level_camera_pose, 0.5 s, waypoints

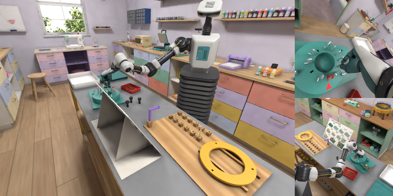R -292 401 983, -6 100 3, -98 -6 18, 0, tips 15 40 125, 16 56 126, 6 44 66, -10 42 59, -22 40 53. Base. Camera 504, 0 46 89, 100 -1 0
R427600496494600503402494518000t500500500i500500500m500500500r500500500l500500500 B500500500

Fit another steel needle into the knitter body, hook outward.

R427600496494600503402493518005t500492500i500505500m500500505r500500502l501498502
